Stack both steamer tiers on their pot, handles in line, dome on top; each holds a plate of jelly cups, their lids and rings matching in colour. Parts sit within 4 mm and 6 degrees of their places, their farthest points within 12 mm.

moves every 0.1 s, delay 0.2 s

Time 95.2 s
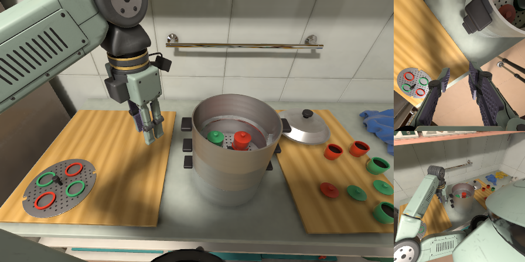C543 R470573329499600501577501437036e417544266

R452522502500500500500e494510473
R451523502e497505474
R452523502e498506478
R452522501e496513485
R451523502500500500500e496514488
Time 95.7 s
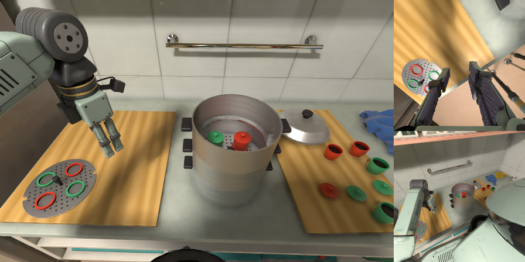C543 R443586330500600501577501437036e413548249

R452522503e500502489
R451522502e500502491
R451522502e498508496
R452523502
R452523502500501501500
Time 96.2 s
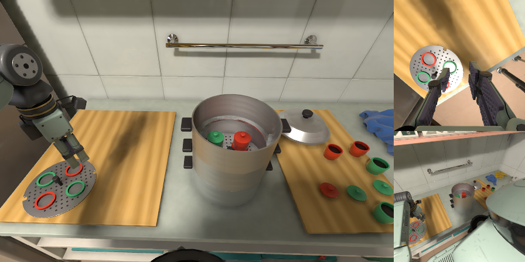C543 R417598331500600500577500437036e412553242

R455525502
R460526503500500500500
R473523503
R488518502
R497509501
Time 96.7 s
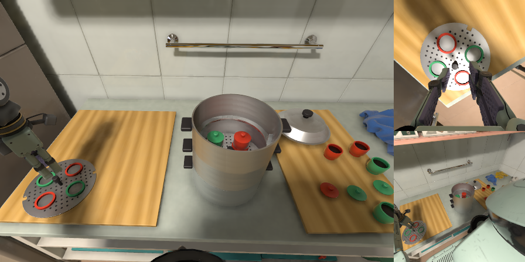C543 R393611331501600500577499436036e410561243

hold
hold
R501500501
hold
hold
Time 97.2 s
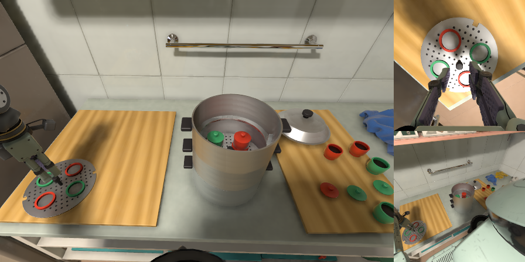C543 R391615332500600500577500436036e409564244

R501500501
hold
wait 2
R500507500
R500514500
R500521500
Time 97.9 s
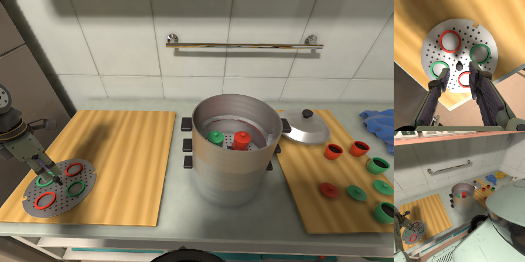C543 R391615332500600500577500436036e409564244

R500523499
R500519499
R500513500500500500464
R500508500
R500504501
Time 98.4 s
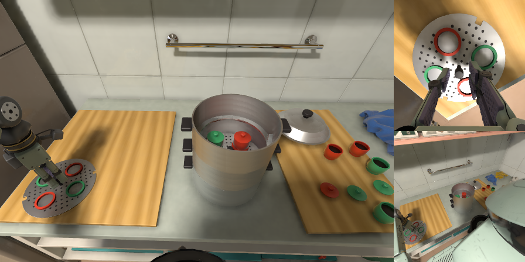C543 R391625332500600500577500436036e408568243

hold
R500500500
hold
hold
hold
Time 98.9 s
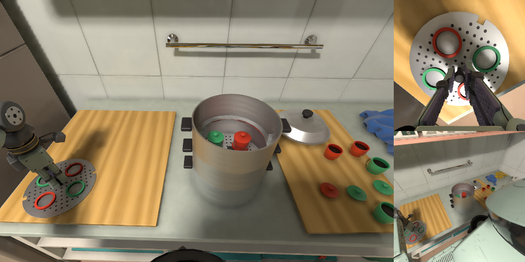C543 R391627332500600500577500436016e408569243

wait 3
R499499499
hold
hold
R500499500
hold
R500498500
R501491500
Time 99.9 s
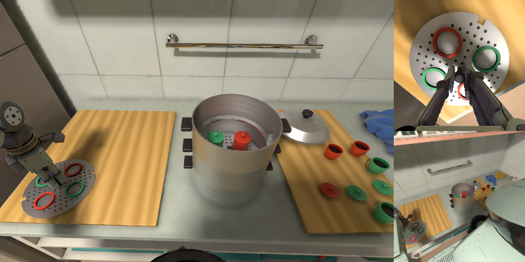C543 R391627332500600500577500436016e408569243

R504483500
R514472501500502500500
R525464502500503500500
R534461503500504500500
R540464503500505500500
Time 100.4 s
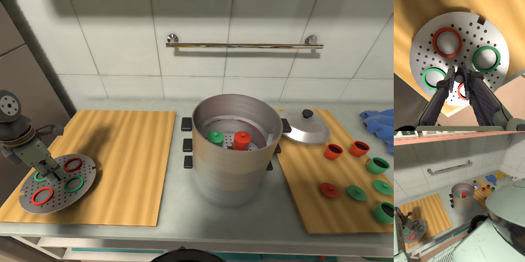C543 R395618332500600500576500435016e409566243

R542466504499506500500
R543466504499506499500
R542466503500505499500
R542465503500505499500
R542465503500505500500
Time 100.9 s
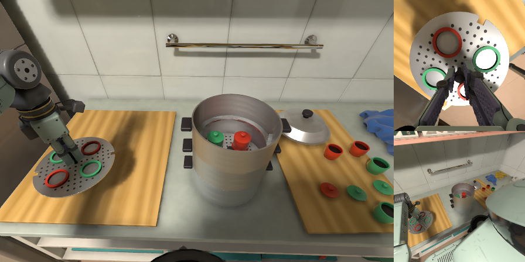C543 R417599334500600500569500428016e411555245

R542467504500505500500
R543466504500506499500
R543466504500506499500e507484519
R542466504499505499500e507487522
R543467504499505499500e507491527
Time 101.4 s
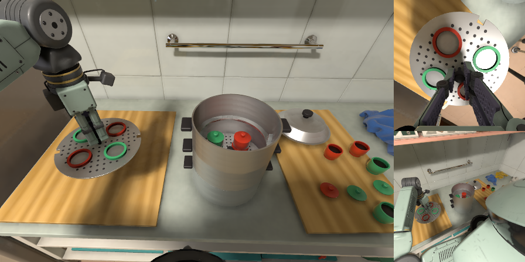C543 R440580335500600500562500421016e415544251

R546470504500505500500e509489527
R549475504500506500500e510490529
R550483504500506500500e511490529
R553490505500505499500e512493533
R554494504500505499500e514492532
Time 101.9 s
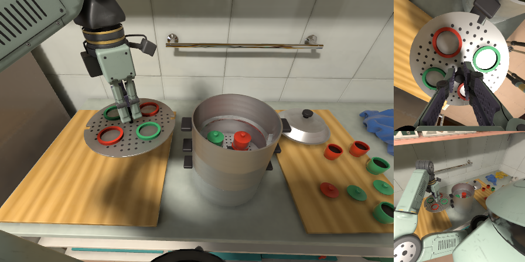C543 R464564337500600500553500415016e420537265

R553496504500505500500
R554496504500506500500
R553497505500505499500e522494535
R553496505500505499500e523500540
R553496505500505499500e527498538
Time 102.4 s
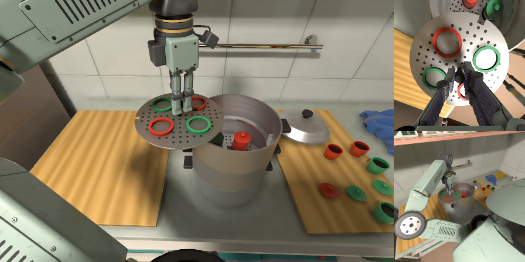C543 R494562339499600500545500410016e429531281

R553497504501505500500e529502540
R549499504501505500500e530502536
R536502503500504499500
R522504502500502499500
R509503501
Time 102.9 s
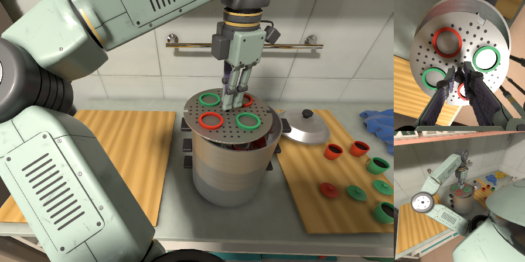C543 R521560342499600500536500407016e444531302

R502501501
hold
hold
R500506500
R501513501
R500517501
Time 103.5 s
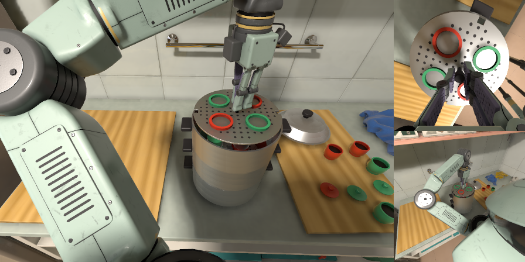C543 R525561342500600500535500406016e448530305

R500519500
R500525500
R500529500
R500525500
R500518500
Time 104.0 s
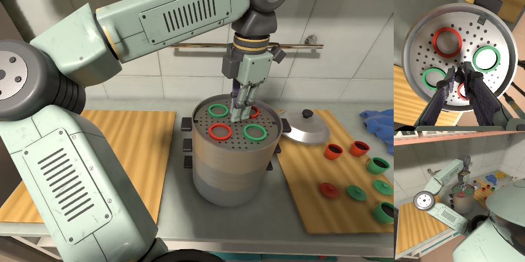C543 R525572342500600500535500406016e446534307

R500514499
R500513500
R500512500
R500510500500500500516
R500506500
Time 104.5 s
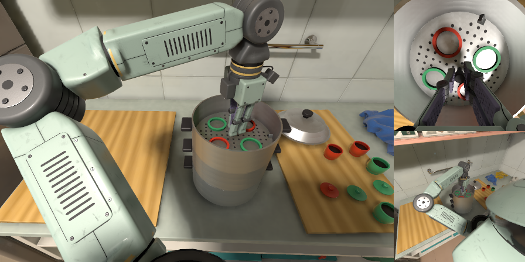C543 R525582342500600500535500406016e443538308

hold
hold
hold
hold
hold
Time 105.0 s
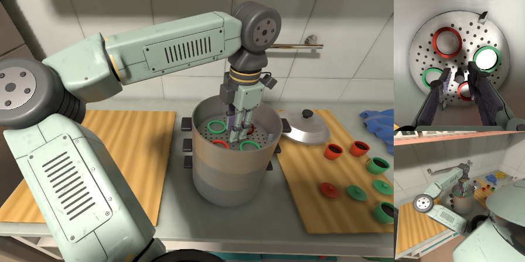C543 R525585342500600500535500406032e443540308

hold
R500495500
R500488500
R500476500
R500467499
R500463500
R500464500
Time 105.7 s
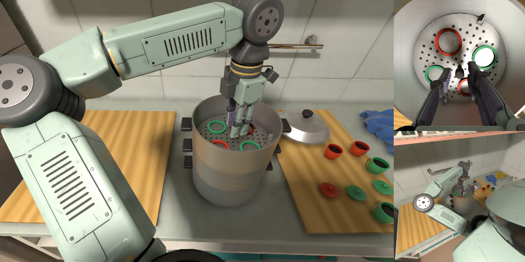C543 R525580342500600500535500406032e444537307

R500473500
R500483500
R500493500
R500498500
R500500500
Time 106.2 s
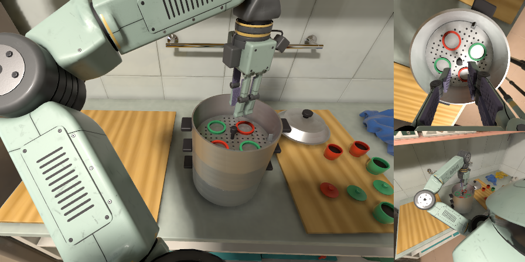C543 R525564342500600500535500406032e448531306

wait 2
B499498500
B498495501
B497491502
B496487502
B494484503
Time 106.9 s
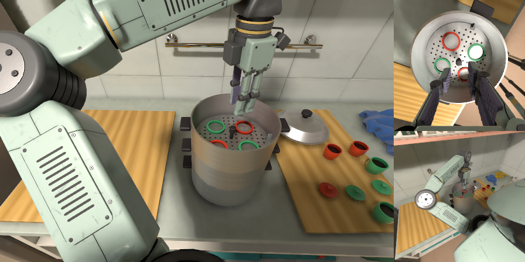C543 R525563342500600500535500406032e447531306

B493480504
B492476504
B491473505
B490470505
B490468506
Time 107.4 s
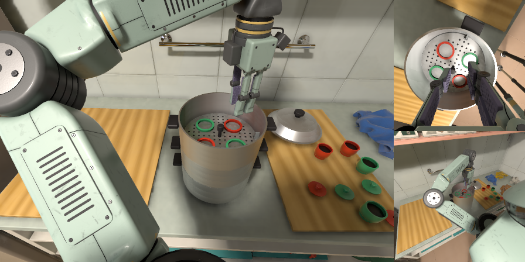C543 R525563342500600500535500406032e446531306

B489465506
B488463507
B487461507
B486459508
B486458508
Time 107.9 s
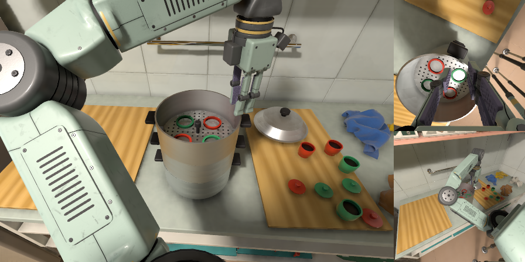C543 R525563342500600500535500406032e446531306

B485456508
B485455508
B485456508
B485455508
B485455508
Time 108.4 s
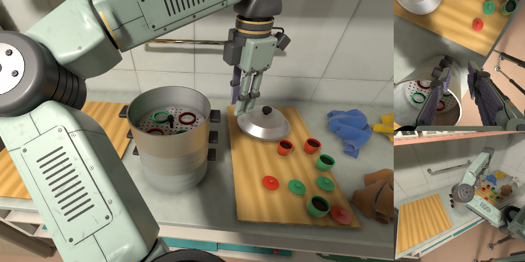C543 R525563342500600500535500406032e445531307

B486455508
B486456508
B486458508
B486460507
B487460507
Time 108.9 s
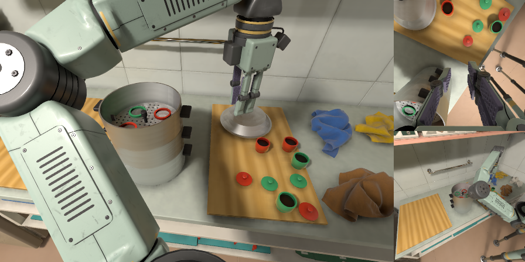C543 R525563342500600500535500406032e445531306

B488462507
B489465507
B489468506
B490471505
B491474505
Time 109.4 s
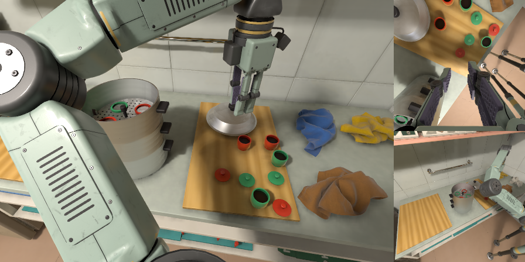C543 R525563342500600500535500406032e446531306

B492477504
B493480503
B494483503
B496487503
B497491502
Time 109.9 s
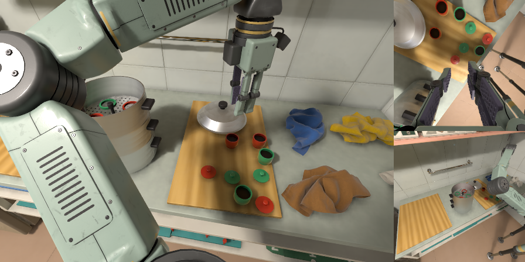C543 R525563342500600500535500406032e447531306

B498495501
hold
hold
hold
hold
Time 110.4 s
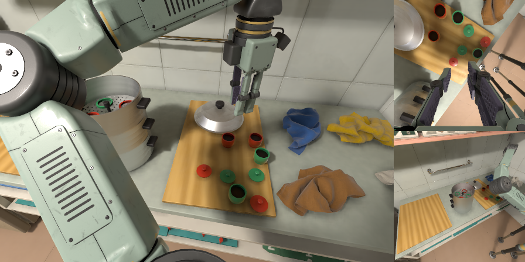C543 R525563342500600500535500406032e448531306

hold
R503505503500498500532
R507512508500496500500e505511513
R514522515500494500500e509519522
R519530521500491500500e513516522
R522535523500489500500
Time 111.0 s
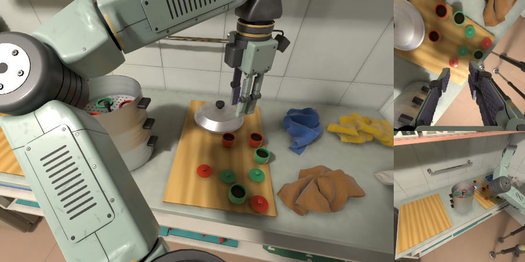C543 R527565344500600500538500407038e449533308

R523536524501488500500
R524537525501488500500
R524538526501488500500
R524538526501488499500
R524538526501488499500
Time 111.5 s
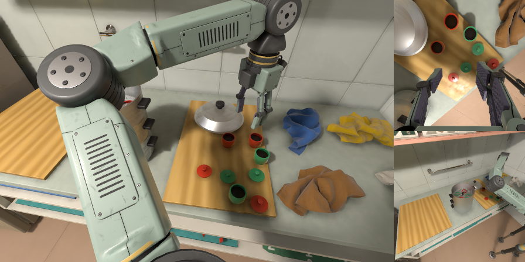C543 R538584356500600500555500417064e458539319

R524538526500488500500
R524538526501488500500
R521538523501489499500
R518537519501491499500
R511529512501494499500
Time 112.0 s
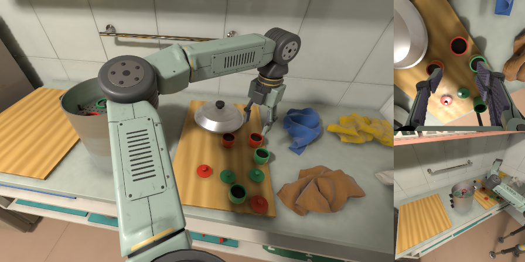C543 R551605370499600499572500431064e471548329

R506519506
R501509503501499500500
hold
R500500500
hold
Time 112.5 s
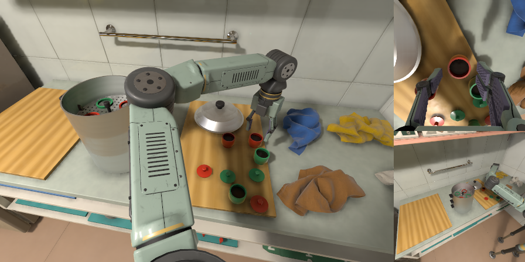C543 R557618375500600500579500438064e477554333

R500501500
R500506500
R500513499
R500519499
R499522500
R500518500
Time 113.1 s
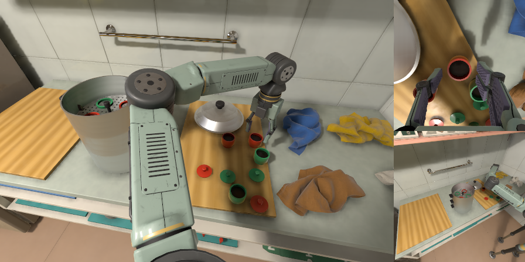C543 R557621375500600500579500438064e477555333

R500513500500500500480
R500507500
R500503500
hold
hold
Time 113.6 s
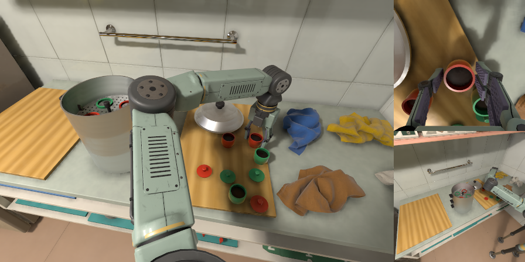C543 R557629375500600500579500438056e477559334

R500493500
R500483500500500500494
R496467500
R490457500
R479456501500501500500
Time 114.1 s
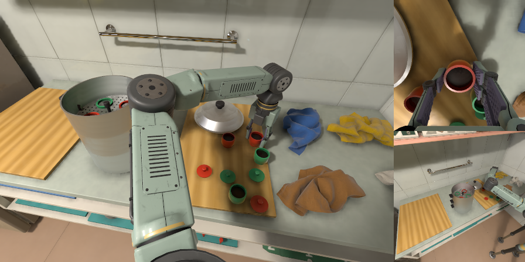C543 R557626375500600500579500438049e477558334

R467461502500502500500
R459467502499502500500
R456471501499502500500
R455473501500502500500
R454472502500502501500
